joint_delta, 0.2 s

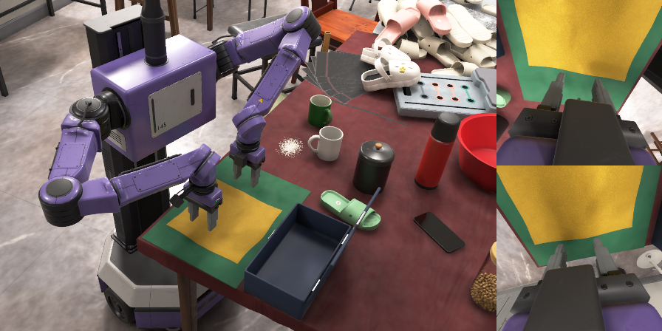R joints 85 52 93 126 -56 -111 11, 391 -143 89, -1 0 -100, 99 16 -1, 51. L joints 129 26 53 126 -49 -68 21, 356 68 88, 0 0 -100, -99 -17 0, 51. Torso joints 592. Base. Camera 1109 -799 1114, -50 58 -65, 73 68 4

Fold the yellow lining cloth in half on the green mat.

R424502479493385557465500 L436463459492389570530500 B500500500
